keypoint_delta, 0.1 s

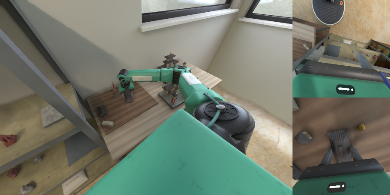R -152 607 554, 0 100 0, 93 0 38, 58. L -382 257 -66, 0 100 0, -75 0 -66, 110. Base. Head -41 48. Camera 1478, 0 75 67, 100 0 0

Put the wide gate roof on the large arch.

R501494500509501504490501497 L500500500
